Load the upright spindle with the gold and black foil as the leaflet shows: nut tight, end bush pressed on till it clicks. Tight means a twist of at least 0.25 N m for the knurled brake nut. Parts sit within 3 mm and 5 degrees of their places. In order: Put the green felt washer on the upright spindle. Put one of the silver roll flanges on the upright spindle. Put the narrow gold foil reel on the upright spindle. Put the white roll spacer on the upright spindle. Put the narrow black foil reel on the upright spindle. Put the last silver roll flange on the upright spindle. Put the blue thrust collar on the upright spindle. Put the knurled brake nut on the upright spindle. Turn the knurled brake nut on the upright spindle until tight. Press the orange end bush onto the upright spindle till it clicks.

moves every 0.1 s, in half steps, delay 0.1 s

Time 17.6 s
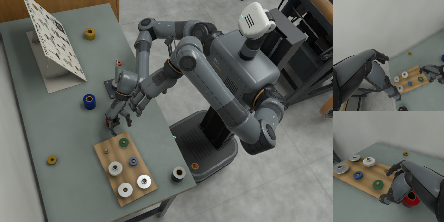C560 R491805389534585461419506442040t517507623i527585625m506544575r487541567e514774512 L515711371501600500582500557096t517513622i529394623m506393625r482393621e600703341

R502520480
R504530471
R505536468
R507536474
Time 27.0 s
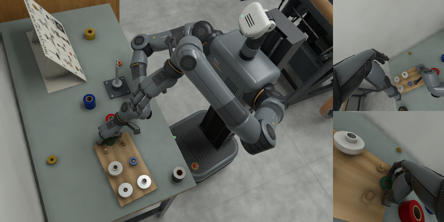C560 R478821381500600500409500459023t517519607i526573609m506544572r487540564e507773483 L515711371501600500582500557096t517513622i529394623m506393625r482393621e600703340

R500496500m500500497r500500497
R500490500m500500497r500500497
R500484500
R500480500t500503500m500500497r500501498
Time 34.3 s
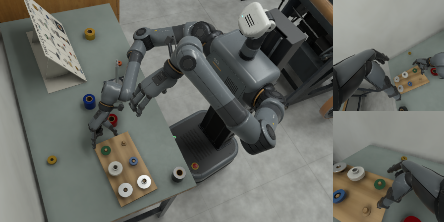C560 R474809377533585460416506446065t517491623i529602625m506544575r487540567e509774496 L515711371501600500582500557096t517513622i529394623m506393625r482393621e600703340

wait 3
R498512488t501504501i500496500
R497524474t500510502i499490501
R499532470t500511501i499490500
R503534472t500513501i499493499
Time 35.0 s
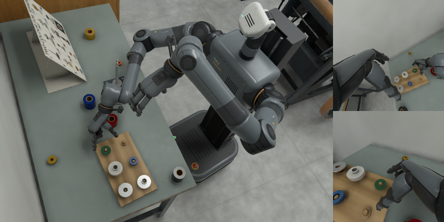C560 R473811374533585460416506446062t517492623i528597626m506544575r487540567e509776493 L515711371501600499582500557096t517513622i529394623m506393625r482393621e600703340

R508530481t500512500i499493499
R508522488t500512500i499490500
R506514495t500501500i500499500
Rt500505500i500496500m500500499r500500499
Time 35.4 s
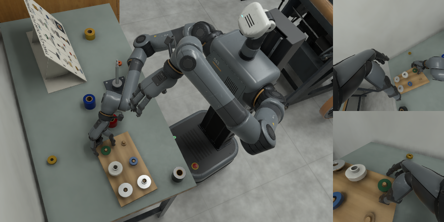C560 R475817369533585460416506446041t517507624i527586625m506544575r487540567e510779488 L515711371501600500582500557096t517513622i529394623m506393625r482393621e600703340

Rt500501500i500499500m500500501r500500501
R500500500t500502500i500497500m500500501
Rt500502500i500496500r500500501
Rt500503500
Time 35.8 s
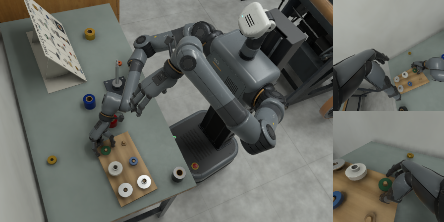C560 R475818369533585460416506446037t517509624i527583625m506544575r487540567e511779488 L515711371501600500582500557096t517513622i529394623m506393625r482393621e600703340

hold
Rt500499500m500500499
Rt500503500i500495500r500500499
Rt500507500i500491499m500500497r500500497
R499500498t500511499i499489498m500500497
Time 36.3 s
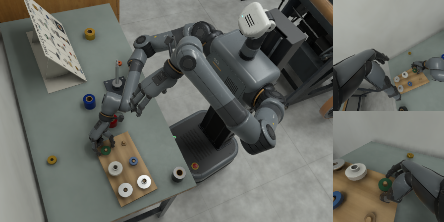C560 R475818369533585460416506446032t518511624i526577625m506544575r487540567e511779488 L515711371501600500582500557096t517513622i529394623m506393625r482393621e600703340

Rt500512499i499490498m500500497r500500497
Rt500510498i499491498m500500497r500500497
Rt500510499m500500497r500500497
Ri499491499m500500497r500500497
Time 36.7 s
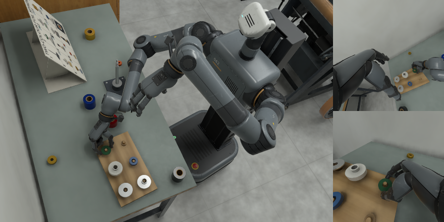C560 R475818369533585460416506446024t517517623i526571624m506544570r487540563e510779488 L515711371501600500582500557096t517513622i529394623m506393625r482393621e600703340

R500494500m500500497r500500497
R501480502i499490498m500500497
R501458507t502506499i500493498m500500497r500501497
R499434524t502503500i500496499m500500497r500501498
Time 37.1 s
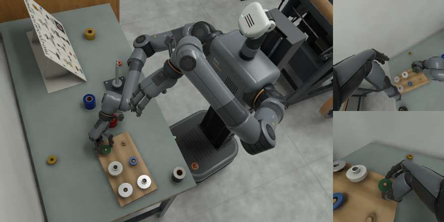C560 R475815369533585460416506446023t516517624i526571625m506544567r487540559e510778488 L515711371501600500582500557096t517513622i529394623m506393625r482393621e600703340

R498420545500498500500m500500499r500502500e485462545
R497426569500496500500t502505500m500500501r500501501e490456567
R494434585500494500500t501507499i499495499
R494438590499494498500i499494499
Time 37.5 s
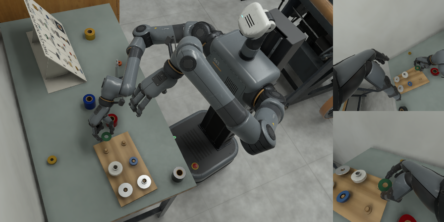C560 R474800380533586460417506445024t517516624i526571625m506544566r487542559e508772497 L515711371501600500582500557096t517513622i529394623m506393625r482393621e600703341

R495438589499494498500t501508499i500493499m500501499r500500499
R495438589502494499500t501509499i499491498m500501498
R495438589502494499500t501510499i499490498r500501498
R495438589502494499500
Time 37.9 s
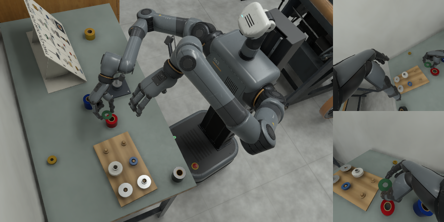C560 R473786400534585461419505442024t517517624i526571625m506545565r487542558e510762515 L515711371501600500582500557096t517513622i529394623m506393625r482393621e600703340

R494438590502494499500t502510499m500500499
R495438592502494499500
R494440590502494499500
R494438590500494500500
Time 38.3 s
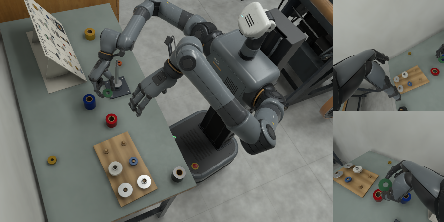C560 R472775417535585462421506439024t517517624i526571625m506545564r486543557e517749529 L515711371501600500582500557096t517513622i529394623m506393625r482393621e600703340

R494440590500494500500
R495448589502494499500
R496464581502494499500
R495490561
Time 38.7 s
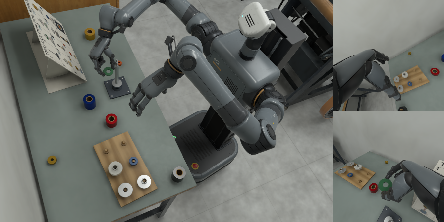C560 R471762438537586463424505436024t517517624i526571625m506545563r486543557e527737539 L515711371501600500582500557096t517513622i529394623m506393625r482393621e600703340

R496508539
R498508520
Rt502506499i499494499
R500500500t502503499i500496499m500500501
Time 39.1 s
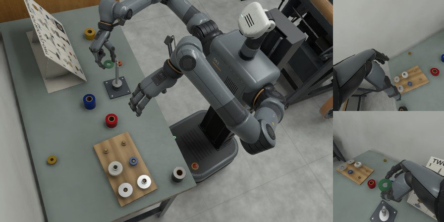C560 R470762445537585464424506435024t517517624i526571625m506545563r486543557e531742543 L515711371501600500582500557096t517513622i529394623m506393625r482393621e600703340

Rm500499502r500499502
Rt501504500m500499503
R504500505r500499502
R514502517499498498500t500506500
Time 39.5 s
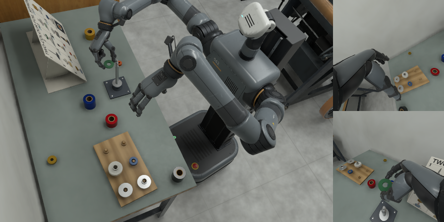C560 R470762445538585464424506435025t518516623i526571625m506544566r487542558e530741543 L515711371501600500582500557096t517513622i529394623m506393625r482393621e600703340

R522504531497498497500t500505500m500500501r500500501
R527506543497500497500
R527508545497500497500t501506499i500494499
R522516536t501507499i499493499m500500499r500500499
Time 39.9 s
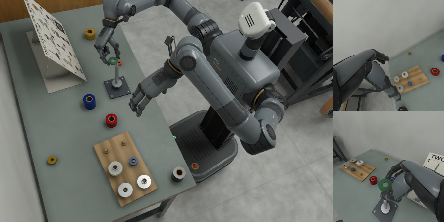C560 R475763452539584463424506435025t518516624i526571625m506544567r487542559e535749546 L515711371501600500582500557096t517513622i529394623m506393625r482393621e600703340

R515524521t501508499i499492499m500501498
R506530508t501507499i499493499r500501498
R501532502t501504499i500496499
R500532500t501504500m500500501r500500501
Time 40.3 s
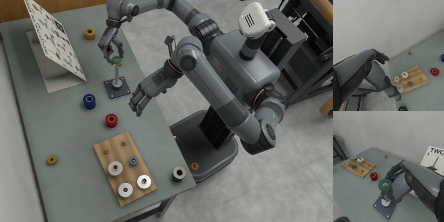C560 R478769457540584462425506434024t518517624i526571625m506545565r487542558e540756548 L515711371501600500582500557096t517513622i529394623m506393625r482393621e600703340

R500528500m500499501e505500503
R500514500m500499502r500499502
hold
hold
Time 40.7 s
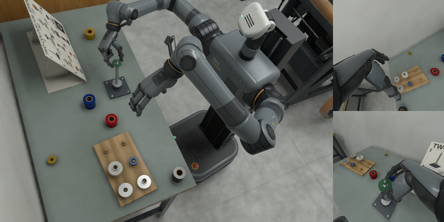C560 R478773457540584463425506434025t518516624i526571625m506544567r487542559e541757549 L515711371501600500582500557096t517513622i529394623m506393625r482393621e600703341

hold
R501512502
R501522502
R501528502
R500530500
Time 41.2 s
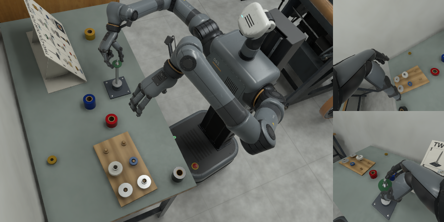C560 R478775457540584463425506434025t518516624i526571625m506544567r487542560e541758549 L515711371501600500582500557096t517513622i529394623m506393625r482393621e600703341

R500540500
R502552499
R502558499
R500560500
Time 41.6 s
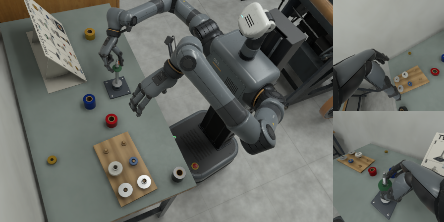C560 R478784457540584463425506434025t518516624i526571625m506544567r487542560e543760549 L515711371501600500582500557096t517513622i529394623m506393625r482393621e600703341

R500562500
R500562500e504508499
R500562500
R500560500
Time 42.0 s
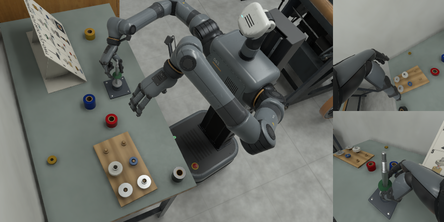C560 R478797457540584463425507434025t518516624i526571625m506544567r487542560e544763549 L515711371501600500582500557096t517513622i529394623m506393625r482393621e600703341

R500552500
R500540500t500503500i499497500
R500528500t500501500i500499500
R500520500t500499500i500501500
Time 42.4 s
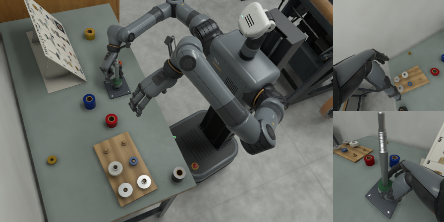C560 R478809457540584463425507434025t518516624i526571625m506544567r487542560e545766549 L515711371501600500582500557096t517513622i529394623m506393625r482393621e600703340

R500510500t500499500i500501500
Rt500498500i500502500
Rt500498500i500503500
Rt500494500i501508500m500500501r500500501
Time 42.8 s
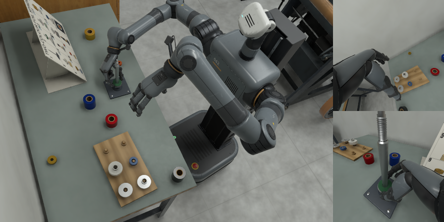C560 R478811457540584463425506434027t518514624i526573625m506544567r487542560e545767548 L515711371501600500582500557096t517513622i529394623m506393625r482393621e600703340

Rt499490499i501511500m500500504r500499504
Rt499493500m500500506r500499505
Rt499498500m500500505r500499505
R500494500m500500503
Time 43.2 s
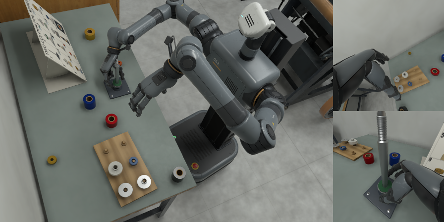C560 R478812457540584463425507434041t517506624i527583625m506544571r487541563e545767548 L515711371501600500582500557096t517513622i529394623m506393625r482393621e600703340

R500480500t500502500m500500502r500500502
R500458500
R500428500
R501406502
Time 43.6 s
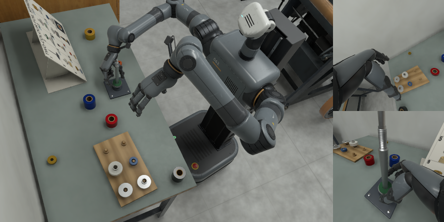C560 R478807457540584463425506434040t517507624i527585625m506544575r487540566e545766549 L515711371501600500582500557096t517513622i529394623m506393625r482393621e600703340

R503394497e491470505
R504392492499502498500e486468501
R507394484e480466498
R511400473502504499500
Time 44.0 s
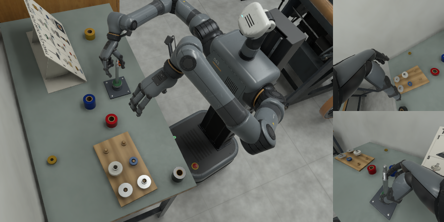C560 R478785456539584462424506435040t517507624i527585625m506544575r487540567e543760550 L515711371501600500582500557096t517513622i529394623m506393625r482393621e600703341

R519408454502508499500
R522426448500510500500
R515460467e480512485
R505488491e481558477
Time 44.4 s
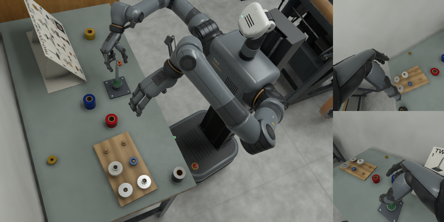C560 R481766448538584461421507439040t517507624i527585625m506544575r487540567e538752548 L515711371501600500582500557096t517513622i529394623m506393625r482393621e600703341

Re484578471
R498500501e484578464
Re485580456
Re485576450
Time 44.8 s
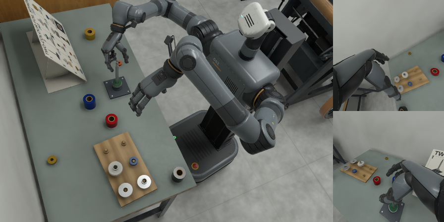C560 R482764446537584460420507440040t517507624i527585625m506544575r487540567e534766542 L515711372501600499582500557096t517513622i529394623m506393625r482393621e600703341

Re484568446
Rt500498500i500502500e485566440
R511494473501506502500t500492500i501508500e482542450
R530484432501512502500e473506467
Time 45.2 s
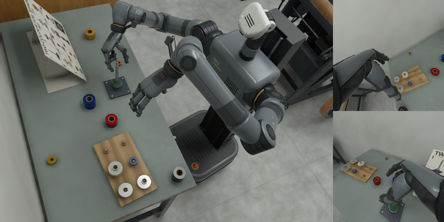C560 R482764446538583460420507440041t517507624i527585625m506544575r487540567e531781530 L515711371501600500582500557096t517513622i529394623m506393625r482393621e600703341

R542490406501516502500
R544508402500518500500
R541524405500518500500
R541536407500518500500
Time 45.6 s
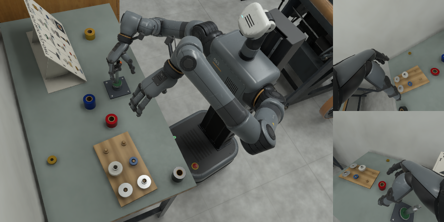C560 R489763429532584457414507449052t517500624i528592625m506544575r487540567e526781525 L515711371501600500582500557096t517513622i529394623m506393625r482393621e600703341

R539542409498518501500
R541544407498516501500
R541544407500516500500
R539544409500518500500
